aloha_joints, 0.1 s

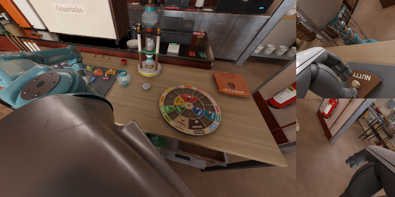R joints -6 49 49 139 56 -108 28, 328 -460 202, 0 0 -100, 94 -34 0, 96, tips 15 -12 123, 21 106 124, 4 106 125. L joints 106 117 -117 70 116 -100 -141, 92 629 57, 0 0 -100, 4 100 0, 26, tips 15 -27 124, 24 -67 125, 6 -68 126. Torso joints 313. Base. Head 52 52. Camera 113 59 522, 39 49 -78, 78 -62 0
[1.854, 2.048, -2.037, 1.218, 2.023, -1.745, -2.461, 0.27, 0.015, -0.027, 0.124, 0.024, -0.067, 0.125, 0.006, -0.068, 0.126, -0.100, 0.853, 0.857, 2.432, 0.970, -1.889, 0.481, 1.00, 0.015, -0.012, 0.123, 0.021, 0.106, 0.124, 0.004, 0.106, 0.125, 0.313, 0.000, 0.000, 0.000, 0.902, 0.901]

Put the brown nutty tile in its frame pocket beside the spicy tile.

[1.855, 2.047, -2.041, 1.217, 2.023, -1.742, -2.461, 0.23, 0.016, -0.030, 0.124, 0.024, -0.065, 0.125, 0.006, -0.065, 0.126, -0.100, 0.853, 0.857, 2.432, 0.970, -1.889, 0.481, 1.00, 0.015, -0.012, 0.123, 0.021, 0.106, 0.124, 0.004, 0.106, 0.125, 0.313, 0.000, 0.000, 0.000, 0.902, 0.901]
